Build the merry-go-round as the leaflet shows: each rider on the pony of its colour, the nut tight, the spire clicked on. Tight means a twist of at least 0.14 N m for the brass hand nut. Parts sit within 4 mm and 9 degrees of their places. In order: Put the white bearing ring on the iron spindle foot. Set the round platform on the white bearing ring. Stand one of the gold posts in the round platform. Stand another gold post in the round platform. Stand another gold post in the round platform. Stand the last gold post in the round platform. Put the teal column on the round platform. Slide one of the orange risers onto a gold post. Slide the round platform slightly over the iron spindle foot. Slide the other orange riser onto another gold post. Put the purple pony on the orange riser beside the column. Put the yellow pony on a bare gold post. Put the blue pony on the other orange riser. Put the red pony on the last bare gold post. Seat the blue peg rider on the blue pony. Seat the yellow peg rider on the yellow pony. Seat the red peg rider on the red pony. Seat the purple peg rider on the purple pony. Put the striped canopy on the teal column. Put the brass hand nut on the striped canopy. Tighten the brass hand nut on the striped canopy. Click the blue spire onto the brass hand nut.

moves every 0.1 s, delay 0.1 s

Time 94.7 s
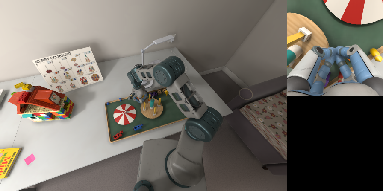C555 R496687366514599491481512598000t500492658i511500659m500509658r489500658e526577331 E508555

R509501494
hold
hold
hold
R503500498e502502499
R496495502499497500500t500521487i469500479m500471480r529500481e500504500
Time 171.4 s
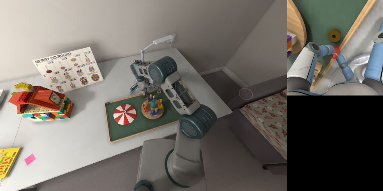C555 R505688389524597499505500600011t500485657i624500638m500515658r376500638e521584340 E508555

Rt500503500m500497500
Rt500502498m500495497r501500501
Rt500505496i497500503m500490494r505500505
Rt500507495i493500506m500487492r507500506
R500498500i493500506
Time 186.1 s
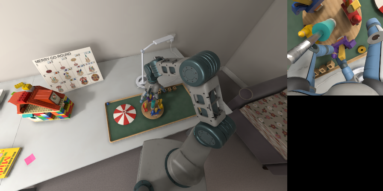C555 R518670366509600497456507590022t500479657i601500654m500520657r399500654e547564320 E508555

Ri517500489r484500489
R500494500i512500491m500501500r487500490
R500484500i508500493r490500492
R499475501500498500500r493500494
R496468503499496501500
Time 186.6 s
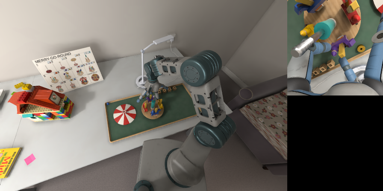C555 R518665366509600497456507589033t500474658i622500640m500526657r378500640e548561318 E508555

R494474504499494501500
R494488505500493501500i501500499
R495498504500494500500
R497501502
hold
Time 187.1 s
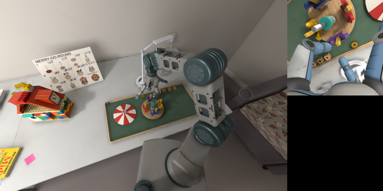C555 R515657368508600497447507584033t500474658i624500639m500526657r376500638e548560318 E508555

hold
hold
Rt500490503i496500503m500510503r504500503
Rt500469506i487500510m500532506r514500510
Rt500452504i477500516m500551504r524500516
Rt500444497i474500516m500553499r526500516
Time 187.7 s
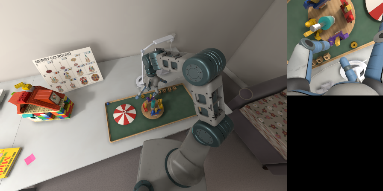C555 R515657369508600497447507584068t500455663i617500644m500543662r383500644e548560318 E508555

Rm500542494
hold
Rt500493498
Rt500498499
R499500501500499501500t500505499i493500500m500495500r507500500
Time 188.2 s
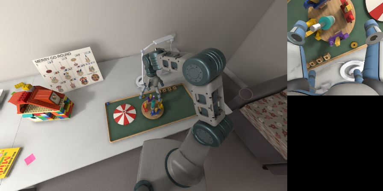C555 R515657369508600497447507584160t500407658i594500657m500592658r405500657e548560318 E508555

R495498505500494501500t500512500i487500500m500488500r513500500
R489496509499488502500t500511500m500488500
R481494514499480503500t500511500i489500500m500489500r511500500
R476495519500474504500t500511500i489500500m500489500r511500500
R474501521500473504500t500511500i489500500m500489500r512500500
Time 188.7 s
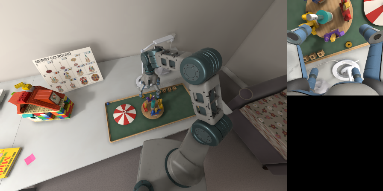C555 R509655373505600498428505570139t500421658i580500658m500579658r420500658e544562322 E508555

R475512519500474504500t500511500i489500500m500489500r511500500e487517517
R482530514501481503500t500511500i489500500m500489500r511500500
R490545508501488502500t500511500i489500500m500489500r511500500
R495552504t500511500i489500500m500489500r511500500
R499551502501499501500t500511500i489500500m500489500r511500500
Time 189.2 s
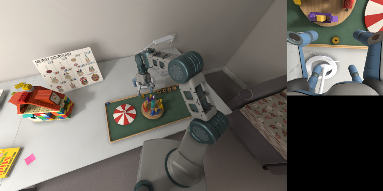C555 R499670381501600498408501539105t500439658i564500658m500563658r436500658e537573332 E508555

R501541500t500511500i489500500m500489500r512500500
R501529499t500512500i489500500m500488500r512500500
R500515499t500512500i488500500m500488500r512500500
Rt500513500i488500500m500487500r512500500
Rt500513500i487500500m500487500r513500500
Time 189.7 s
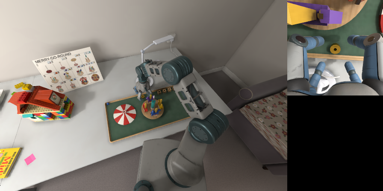C555 R499686381500600499408500539075t500454658i550500658m500548658r451500658e534579335 E508555

Rt500513500i487500500m500487500r513500500
Rt500512500i487500500m500487500r513500500
Rt500506499i487500499m500492499r512500499
Rt500504499i493500499m500494499r506500499
Rt500502499i498500499r502500499
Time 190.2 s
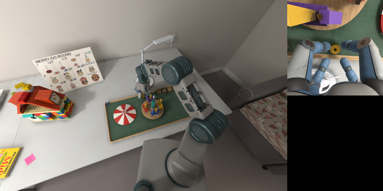C555 R499686381500600499408500539039t500473658i531500658m500530658r469500658e534579335 E508555

R500501500t500502500
R500502500t500501500i498500500r501500500
R500502500t500499500i498500500
R500502500t500499500r502500500
R500502500i501500500m500501500r499500500
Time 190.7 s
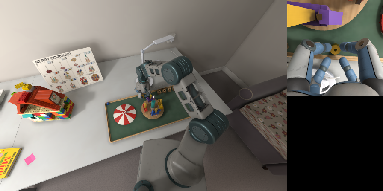C555 R499686381500600499408500539034t500475657i527500657m500528657r472500657e534579335 E508555

R500502500t500501500i499500500m500499500r500500499
R500504500r499500500
R500508500i499500500r501500500
R500510500
R500510500501500500500
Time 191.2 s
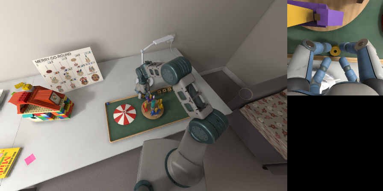C555 R499689381500600499408500539033t500475657i526500657m500527657r473500657e533581336 E508555

R500508500
hold
Rt500499500m500499500r500500501
hold
Rt500500501r499500501
Rt500504500i496500500m500496500r503500500
Rr504500500
Rt500506499i496500500m500496500
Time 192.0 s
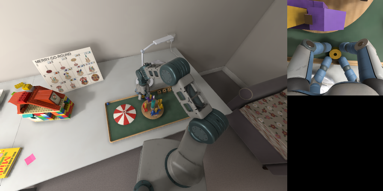C555 R499692381500600500408500539030t500476658i525500657m500525657r475500657e533582336 E508555

Rt500501500i499500500m500496500r504500500
Rt500501499i497500499m500498499r502500499
Rt500504498i493500497m500493497r506500497
Rt500508497i488500495m500489495r510500495
Rt500508497i488500495m500489495r511500495
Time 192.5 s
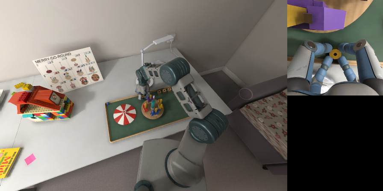C555 R499692381500600500408500539027t500477657i523500657m500523657r478500657e533582336 E508555

R499492499500499500500
R496480497500497500500m500489495
R487479490500489500500
R475488481500479500500e490495488
R467498476500474500500e484500488
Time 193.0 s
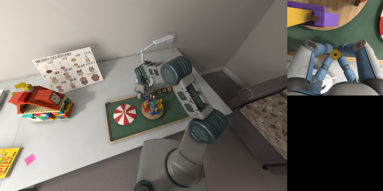C555 R495685378500600500404500528025t500478657i522500657m500522657r478500657e531578332 E508555

R465502475500472500500e480501490
R472508480500477500500e483505493
R482515487500486500500
R493513495500494500500
R497506499
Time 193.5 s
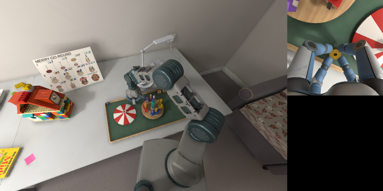C555 R481688368500600500400500490025t500478657i522500657m500522657r478500657e524580329 E508555

hold
hold
hold
R501500500500499500500
R501502500
R500504500499500500500
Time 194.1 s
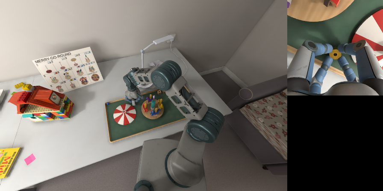C555 R481690368500600500401500488025t500478657i522500657m500522657r478500657e523581330 E508555

R500504500499500500500
R500502500
hold
hold
R500500500t500505498i492500497m500492497r507500497
Rt500501499i498500499m500498499r502500499
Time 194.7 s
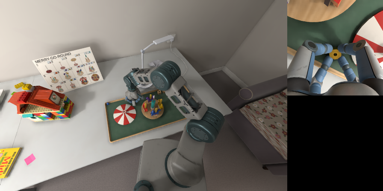C555 R481692368500600499401500488025t500478657i522500657m500522657r478500657e523582330 E508555

Rt500499500i501500500m500501500r499500500
Rt500497500i503500500m500503500r496500500
Rt500494500i505500500m500505500r495500500
Rt500493500i506500500m500506500r494500500
Rt500495500i504500500m500504500
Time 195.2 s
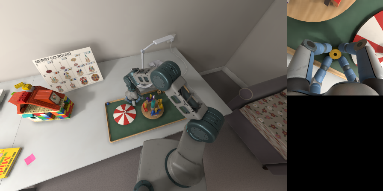C555 R481692368500600499401500488031t500475657i525500657m500525657r475500657e523582330 E508555

hold
hold
hold
R500497499
R498486496
R494476490
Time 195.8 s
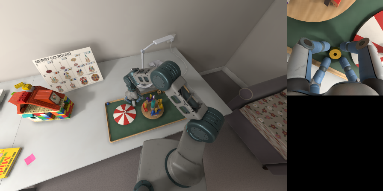C555 R481691368500600499401500488040t500470657i529500657m500529657r471500657e523582330 E508555

R484476473
R475480457
R470481451
R472484454
R480494466500500500500
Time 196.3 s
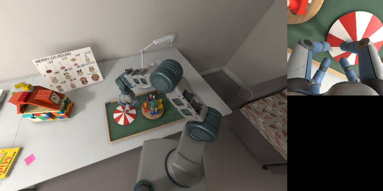C555 R469678349500600500401500488040t500470657i529500657m500529657r471500657e520572317 E508555

R488502479
R494503491
hold
R500500500
hold
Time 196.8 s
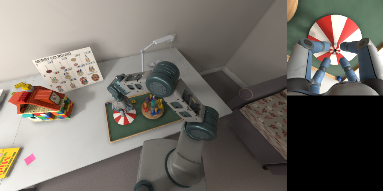C555 R465678341500600500401500488040t500470657i529500657m500529657r471500657e517571315 E508555

R501502500t500501500
R501507500t500501500i499500500m500499500
R501513500t500503500i497500500m500497500r503500500
R500515500t500499500i499500500m500499500r501500500
R500513500t500502500i498500500m500498500r503500500e497509502
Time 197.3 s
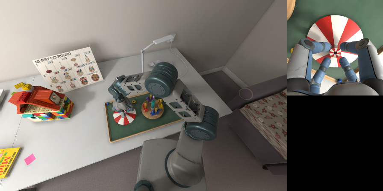C555 R465682341500600500401500488037t500472657i528500657m500528657r472500657e516573316 E508555

R500507500t500501500r501500500e499506501
R501502500t500500501i501500500m500501500r499500500e500502501
R500500500500500500500t500499500i499500500m500499500r501500500e499501501
R500500500t500500501r500500501e500501500
Rt500501500r501500500
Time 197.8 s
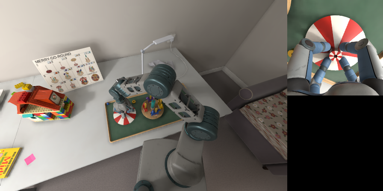C555 R465685341500600500401500488036t500472657i527500657m500527657r473500657e515575316 E508555

Rt500505500i496500500m500496500r504500500
Rt500506499i496500500r505500500
Rt500506500i496500500m500496500
Rt500505500i496500500m500501500r504500500
Rt500502500i499500500m500499500r501500500
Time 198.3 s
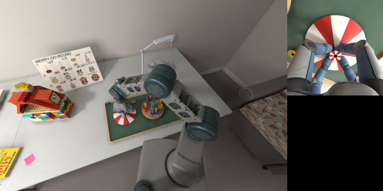C555 R465685341500600500401500488027t500478658i523500657m500524658r477500658e516575316 E508555

Rt500506497i489500495m500488495r511500495
Rt500512493i480500489m500477489r521500489
Rt500516491i474500485m500472485r527500485
R500497500
R500486500
R500473500
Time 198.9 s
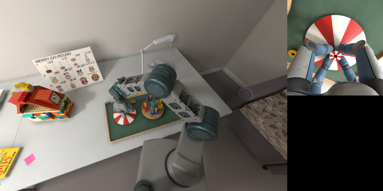C555 R465683341500600500401500488023t500480656i521500657m500522657r479500657e517574316 E508555

R500458500
R500447500
R500442500
R503441501
R511443503
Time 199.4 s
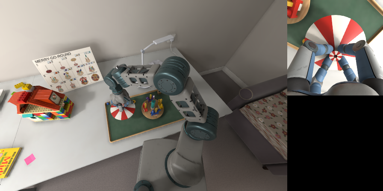C555 R465655341500600500401500488023t500480656i521500657m500522657r479500657e525562311 E508555

R521448504
R535458506
R546468508
R553477509
R556483510
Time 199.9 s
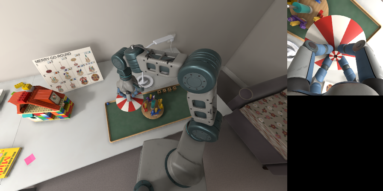C555 R485634345499600500401499488023t500480656i521500657m500522657r479500657e544553306 E508555

R557485510
R556486509
R554490509
R549496508
R531508505
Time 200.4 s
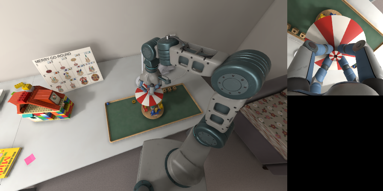C555 R515629350499600500401499488023t500480656i521500657m500522657r479500657e563549297 E508555

R513516502
R503512501
hold
hold
hold
